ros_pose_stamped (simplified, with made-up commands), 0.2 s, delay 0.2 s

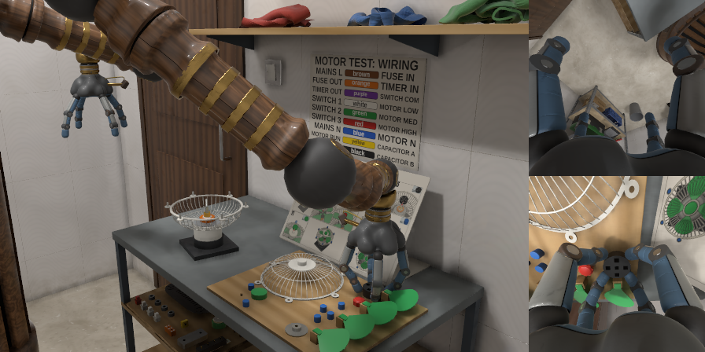R 660 -441 30, 0 0 -100, 53 -85 0, 51, tips 0 -35 179, 34 0 180, 0 36 179, -35 0 179. L 561 560 325, 0 0 -100, 0 -100 0, 195, tips 0 110 179, 110 0 179, 0 -110 179, -110 0 179. Base. Camera -330 -930 634, 73 62 -28, 64 -77 -1
right_pose: {position: {x: 0.6599, y: -0.4406, z: 0.0302}, orientation: {x: -0.961, y: -0.278, z: 0.000, w: 0.002}}
right_gripper: {position: 0.0514}
right_thumb: {thumb_x: 0.0000, thumb_y: -0.0353, thumb_z: 0.1790}
right_index: {index_x: 0.0339, index_y: -0.0004, index_z: 0.1795}
right_middle: {middle_x: 0.0000, middle_y: 0.0357, middle_z: 0.1788}
right_ring: {ring_x: -0.0348, ring_y: 0.0003, ring_z: 0.1789}
left_pose: {position: {x: 0.5613, y: 0.5598, z: 0.3247}, orientation: {x: -1.000, y: 0.000, z: 0.001, w: 0.000}}
left_gripper: {position: 0.1954}
left_thumb: {thumb_x: 0.0000, thumb_y: 0.1098, thumb_z: 0.1788}
left_index: {index_x: 0.1097, index_y: 0.0000, index_z: 0.1788}
left_middle: {middle_x: 0.0000, middle_y: -0.1098, middle_z: 0.1788}
left_ring: {ring_x: -0.1098, ring_y: 0.0000, ring_z: 0.1788}
base: {forward: 0.0000, left: 0.0000, turn_left: 0.000}

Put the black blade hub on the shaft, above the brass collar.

right_pose: {position: {x: 0.6598, y: -0.4408, z: 0.0298}, orientation: {x: -0.961, y: -0.278, z: 0.000, w: 0.002}}
right_gripper: {position: 0.0318}
right_thumb: {thumb_x: 0.0000, thumb_y: -0.0208, thumb_z: 0.1736}
right_index: {index_x: 0.0157, index_y: -0.0003, index_z: 0.1707}
right_middle: {middle_x: 0.0000, middle_y: 0.0157, middle_z: 0.1704}
right_ring: {ring_x: -0.0169, ring_y: 0.0002, ring_z: 0.1706}
left_pose: {position: {x: 0.5614, y: 0.5595, z: 0.3248}, orientation: {x: -1.000, y: 0.000, z: 0.001, w: 0.000}}
